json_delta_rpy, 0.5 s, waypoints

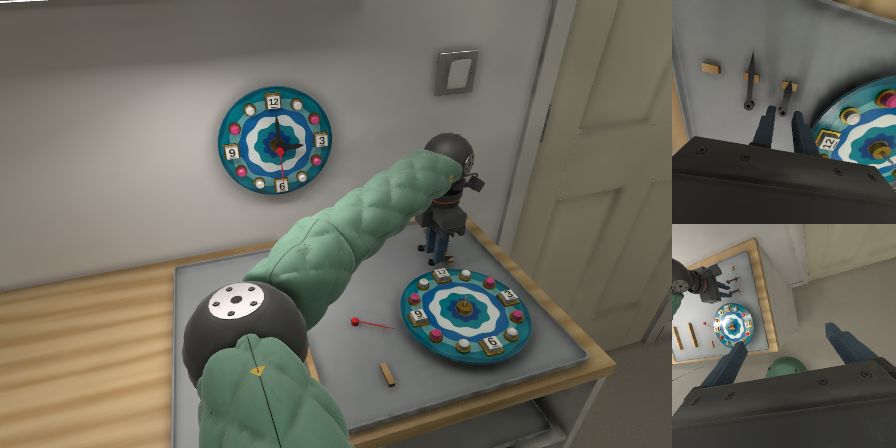R 596 -507 351, 36 10 -93, -17 -97 -17, 110. L 853 -247 36, -1 0 -100, -98 20 0, 24. Camera 329 244 583, 73 -38 -57, -47 -88 -2

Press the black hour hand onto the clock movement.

{"right": {"position": {"x": 0.5, "y": 0.6, "z": 0.1}, "rotation": {"roll": 0.0, "pitch": 0.0, "yaw": 0.1}}, "left": {"position": {"x": 1.0, "y": 0.5, "z": -17.8}, "rotation": {"roll": 0.3, "pitch": -0.3, "yaw": 0.3}}}
